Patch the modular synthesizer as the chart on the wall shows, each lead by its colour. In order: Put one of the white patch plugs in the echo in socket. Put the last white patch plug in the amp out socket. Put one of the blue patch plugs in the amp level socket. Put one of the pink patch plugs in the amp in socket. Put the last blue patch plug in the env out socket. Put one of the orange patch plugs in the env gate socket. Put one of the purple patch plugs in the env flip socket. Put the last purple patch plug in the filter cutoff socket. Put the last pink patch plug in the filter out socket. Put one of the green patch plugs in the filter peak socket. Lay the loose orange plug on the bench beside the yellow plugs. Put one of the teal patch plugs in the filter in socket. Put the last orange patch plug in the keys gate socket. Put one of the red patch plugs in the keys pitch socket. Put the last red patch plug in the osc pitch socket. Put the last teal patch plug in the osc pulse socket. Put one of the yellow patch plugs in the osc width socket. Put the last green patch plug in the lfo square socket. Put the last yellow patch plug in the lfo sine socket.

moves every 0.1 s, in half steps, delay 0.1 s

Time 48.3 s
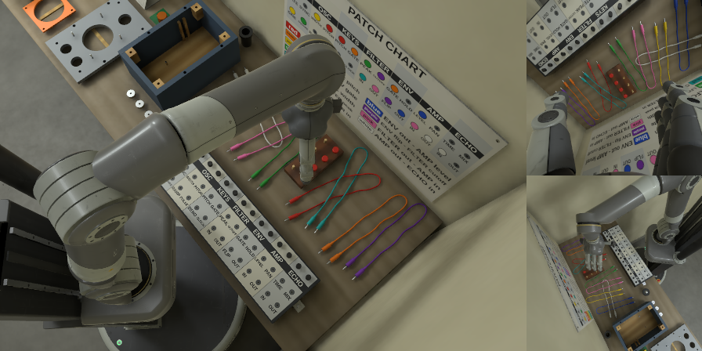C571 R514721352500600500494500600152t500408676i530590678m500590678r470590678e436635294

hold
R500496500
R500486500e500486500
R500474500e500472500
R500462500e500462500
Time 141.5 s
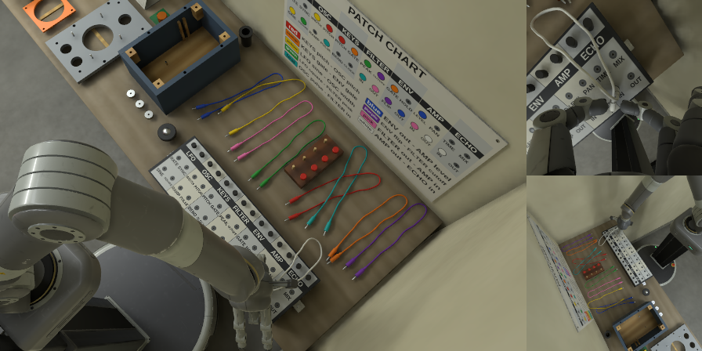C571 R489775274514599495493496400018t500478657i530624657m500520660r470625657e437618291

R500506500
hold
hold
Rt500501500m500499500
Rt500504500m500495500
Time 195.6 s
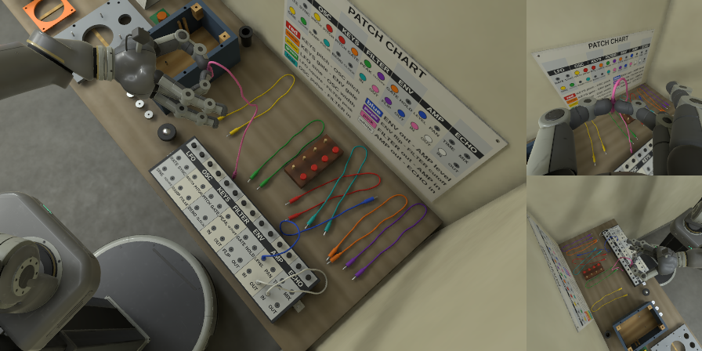C571 R466684371593535509508505400003t500484659i530595676m500510661r470595676e379595290

R524604419488558498500
R529614405496564500500
R531622389498562501500
R532634358500550500500
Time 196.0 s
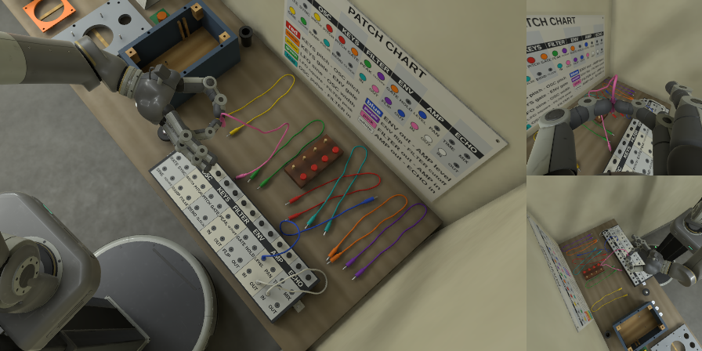C571 R471707351588533466465498406003t500484659i530594676m500510661r470595676e385603317

R531640335500532500500
R527634330500514500500
R524624338
R519610353
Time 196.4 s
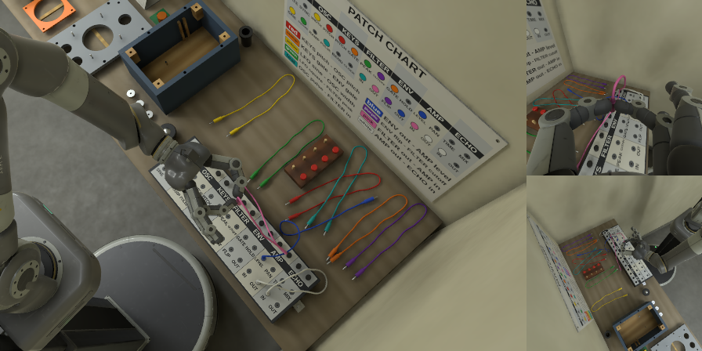C571 R478737315580532449447499416003t500484659i530594676m500510661r470595676e397617337

R516600367
R510590397
R507580432
R503560464
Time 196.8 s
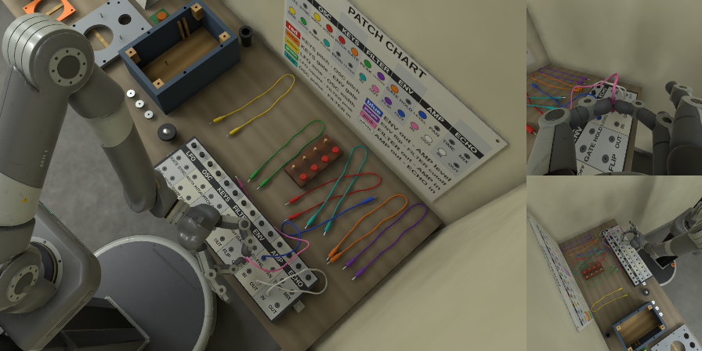C571 R481756291580532449447499415003t500484659i530594676m500510661r470595676e413639351

R502536488
R500516500m500472480
R498506501t500516489i500498501m500477484r500498501
Rt500512492i500495503m500481488r500494502
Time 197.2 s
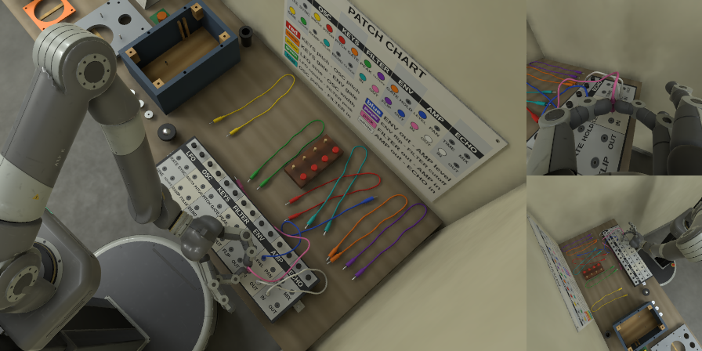C571 R482765286580533449447498415003t500484659i530594676m500510661r470595676e418650356

Rt500509494i500496502m500486492r500496502
Ri500499500r500499500
R499508503501502502500i500502499m500486491r500502499
R497520503501502504500
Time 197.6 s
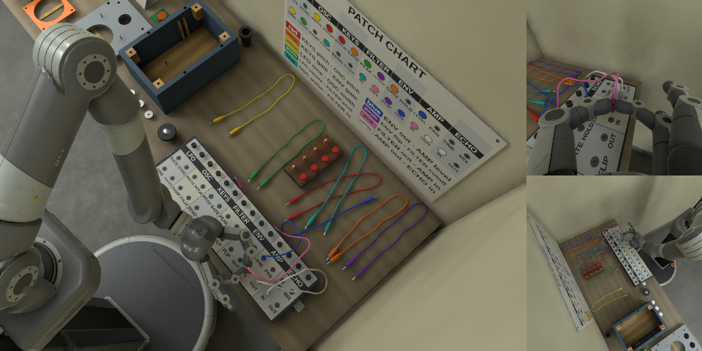C571 R481766286579533449447498415003t500484659i530590678m500510661r470591678e418650355

R499524503i500503499r500503499
R500522500
R502516499503500501500
R503512497
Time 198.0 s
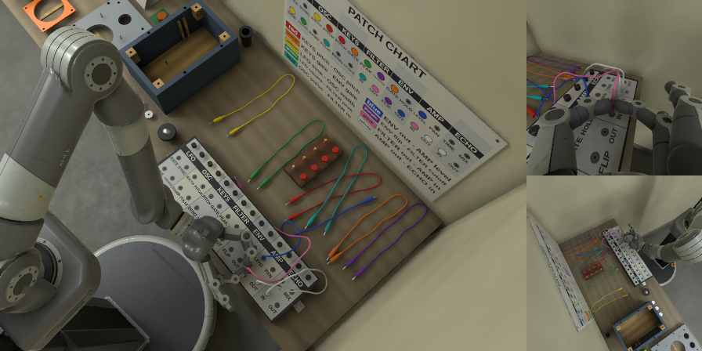C571 R481770287579535449446498416003t500484659i530593677m500510661r470594677e419654357

R503508497
R500506500t500510494m500485491
Rt500512493m500482489
R500506500t500514491m500480486
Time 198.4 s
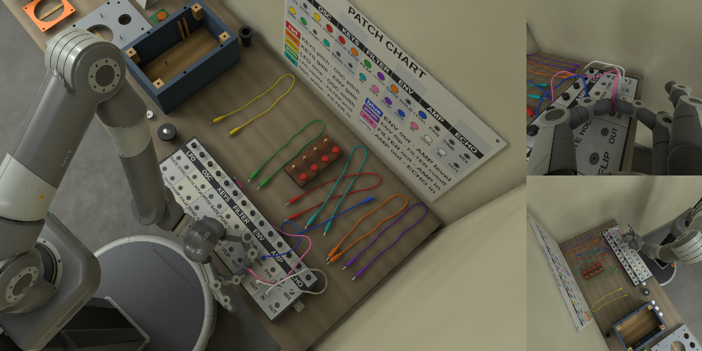C571 R482772286579535449446499416003t500484659i530594677m500510661r470594677e420656357

R500508500t500515490m500477484
Rt500517488m500474481
R500506500t500519487m500472479
R500508500
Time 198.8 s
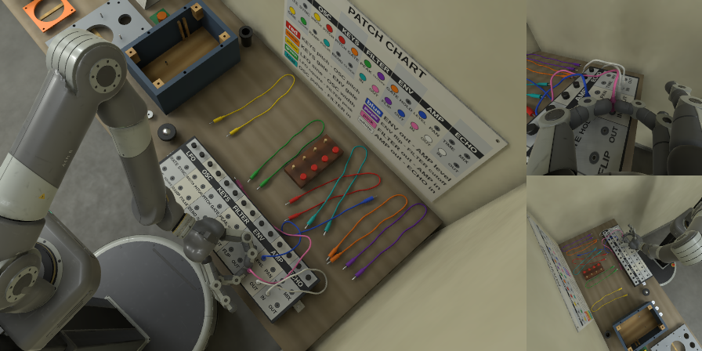C571 R482773286579535449446499416003t500484659i530594677m500510661r470594677e420656357

hold
R500510500
hold
R500510500
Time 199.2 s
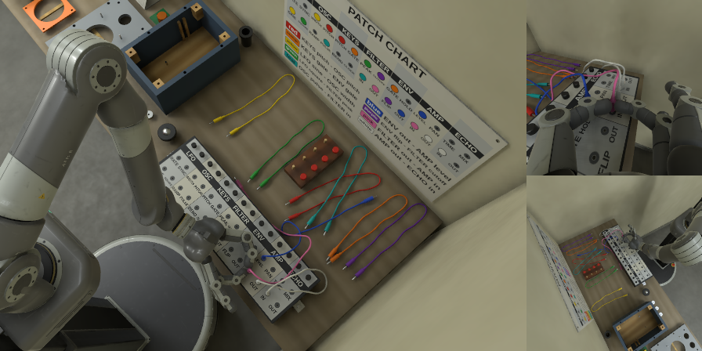C571 R482773286579535449446499416003t500484659i530594677m500510661r470594677e420657357

hold
hold
R502500499500500500500
hold
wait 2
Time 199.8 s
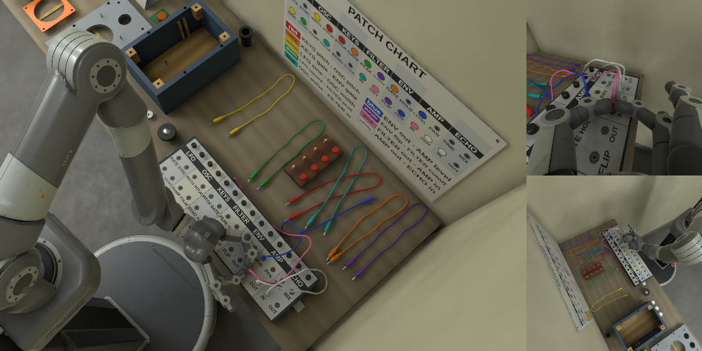C571 R482773286579535449446499416003t500484659i530594677m500510661r470594677e420657358

hold
R500500500
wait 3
Rt500512492m500481488
Rt500502499m500496499
Rt500499500m500501500
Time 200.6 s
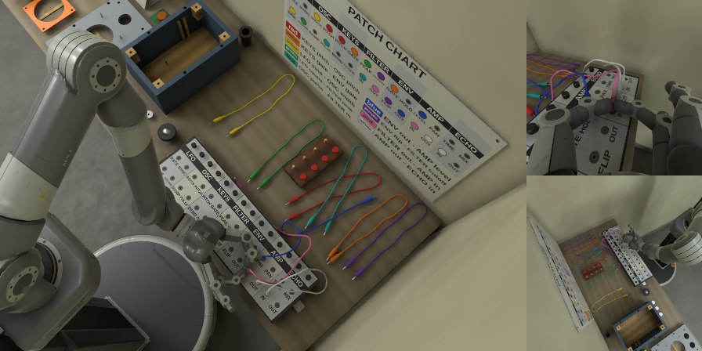C571 R482773286579535449446499416003t500484659i530594677m500510661r470594677e419657358

Rt500497500m500503500
Rt500496500m500504500
Rt500495500i500507497m500507500r500507497
Rt500498499i500517491m500505499r500517491
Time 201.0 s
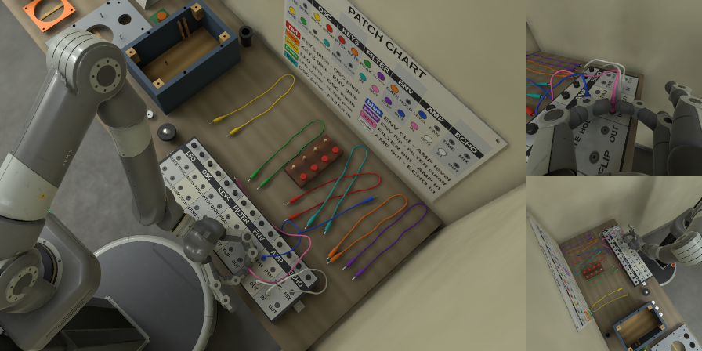C571 R482773286579535449446499416007t500482659i530594677m500512661r470594677e420657358

Rt500500499i500520488m500503499r500517491
R502498499500498500500t500501499i500519487r500516489
R506496498502494499500t500501500i500514489r500513490
R509492494502490499500t500501500i500510492r500511491
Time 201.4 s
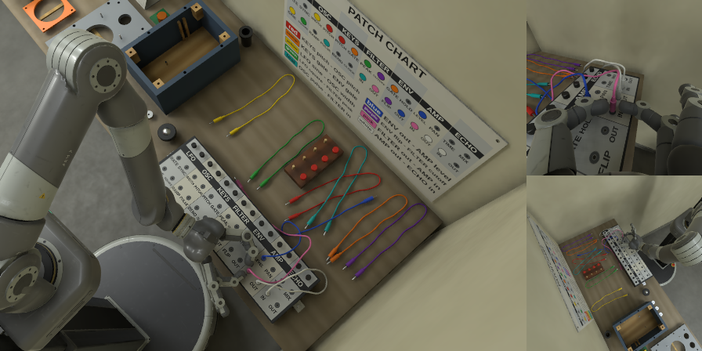C571 R482773286579535450447499415014t500480658i530614665m500517660r470613667e420657358

R510486494502488499500r500508494
R509486494502488499500i500503498
Rm500499500
R500498500
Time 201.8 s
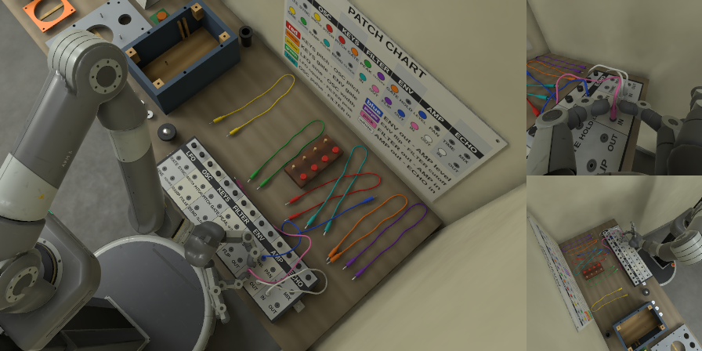C571 R484770285583535457454501411013t500481658i530624657m500517660r470624657e420656357

hold
hold
Rt500505500m500495500
hold
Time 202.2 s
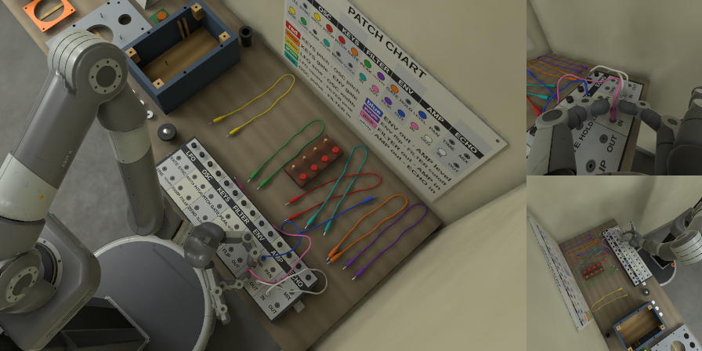C571 R484770285583535457454501411012t500481658i530624657m500516660r470624657e420656357

Rt500505500m500495500
Rt500504500m500495500
Rt500501499m500497499
Rt500508495i500496504m500486492r500497502
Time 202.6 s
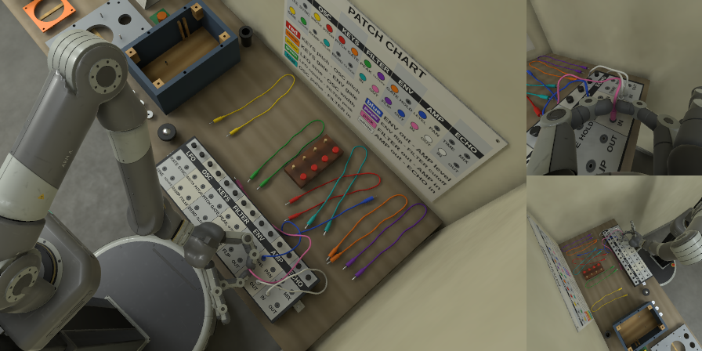C571 R484770285583535457454501411003t500486658i530624657m500512661r470624657e420656357

Rt500515490i500493506m500476483r500494505
Rt500518488i500493506m500472479r500493506
R500502500i500492506m500473481r500492506
R500506500i500492506m500473481r500492506
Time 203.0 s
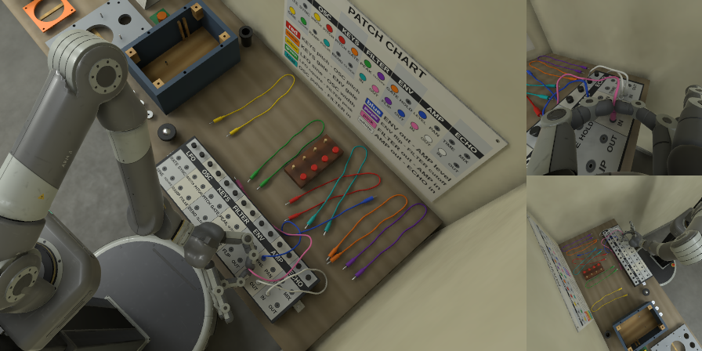C571 R484770285583535457454501411000t500487657i530618663m500509659r470618663e420656357

R500510500i500492506r500492506
R500514500i500492505r500492505
R500518500i500494504r500492505
R501520502i500496503r500493504
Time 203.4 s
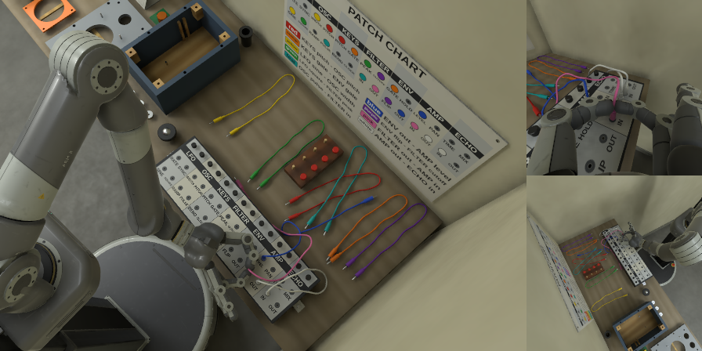C571 R484771285583535457454501411000t500487656i530607670m500510659r470607670e421658357

R501522502i500495503r500493504
R500520500i500498501r500494503
R500520500i500501499
Ri500499500r500496501
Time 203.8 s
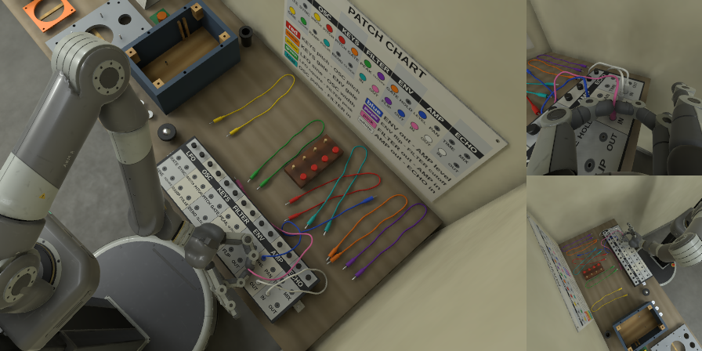C571 R484772285583535457454501411000t500487656i530603673m500510659r470600674e421659358

R500518500t500516490r500496501
R500510500i500496502r500497501
R500504500i500496502r500498501
hold
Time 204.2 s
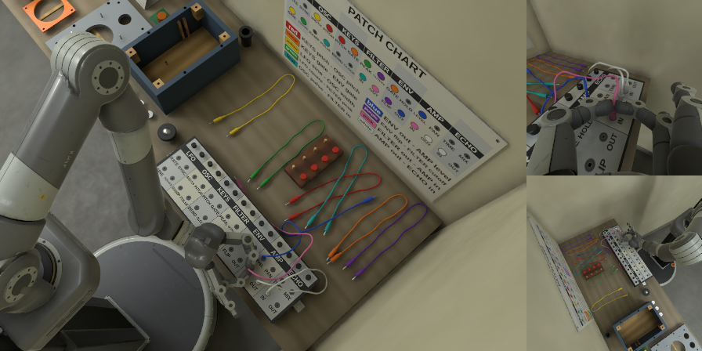C571 R484772285583536458454501411000t500487656i530601674m500509659r470595676e421658357

hold
R500500500500500500500i500497501
hold
hold
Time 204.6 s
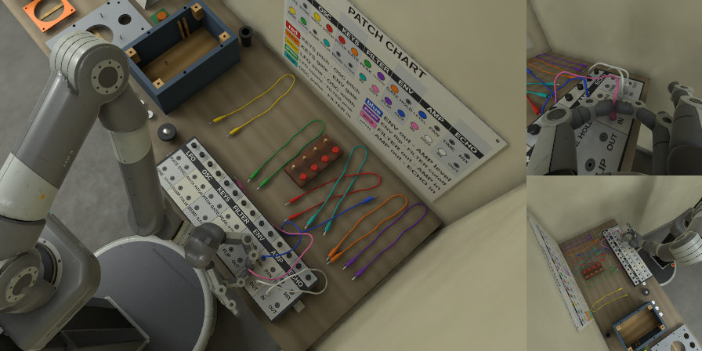C571 R484772285583536458454501411000t500487657i530597675m500509659r470594676e421658357

Ri500498501
R500500500
hold
hold
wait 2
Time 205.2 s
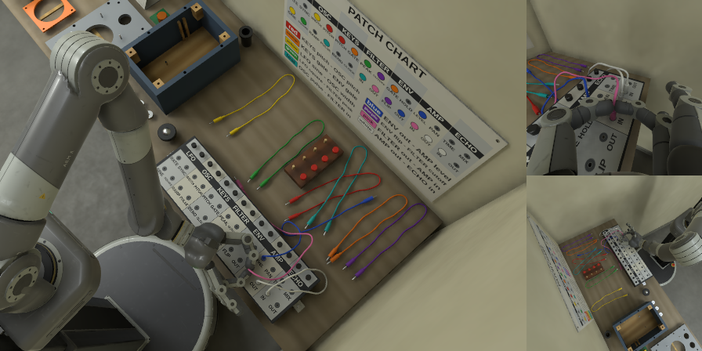C571 R484772285583536458454501411000t500487657i530595677m500509659r470594676e420658357

Rt500515491i500502499m500475483r500502499
Rt500506495i500513493m500488491r500513493
Rt500494501i500517491m500504499r500525485
Rt500490501i500520487m500511501
Rt500490501i500516489m500512501r500514490
Rt500493501i500513490r500509493
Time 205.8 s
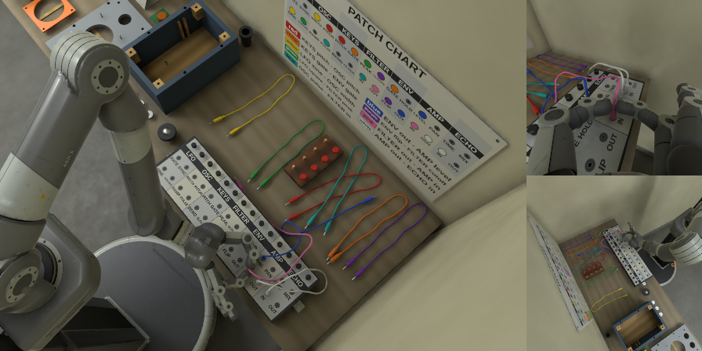C571 R484772285583536458454501411007t500483657i530611667m500514659r470616664e420658357

Ri500508493m500503501r500506495
Rt500499500
R494498502
R480492510i500504497
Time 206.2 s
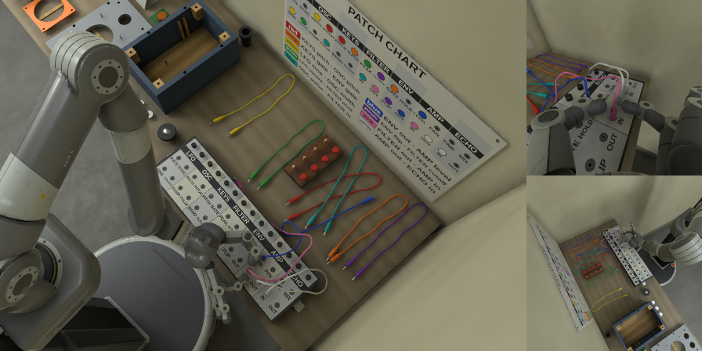C571 R484772285583536458454501411022t500476658i530622659m500522660r470624657e420658357

R471480518
R468460522i500502498
R478440526501502497500
R504424537504504499500e449402464
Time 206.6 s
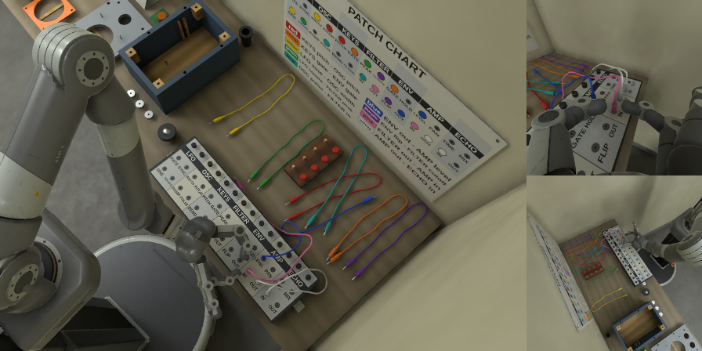C571 R478767289583536458455501411022t500476657i530625657m500521660r470624657e414652358

R529426546512512497500e463392444
R546448555526524496500e486410437
R556470559536534494500e501436444
R559480562541538494500e511458452
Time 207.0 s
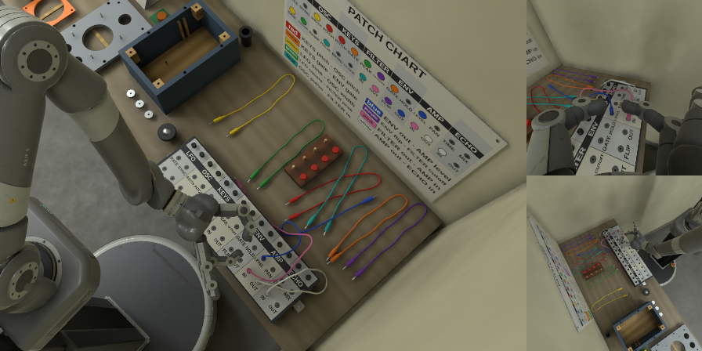C571 R483752299579539454446511417022t500476658i530625657m500521660r470625657e406630347

R559484562541538494500e517472461
R559484561540538493500e522482468
R560484560541538494500
R560484560541538494500
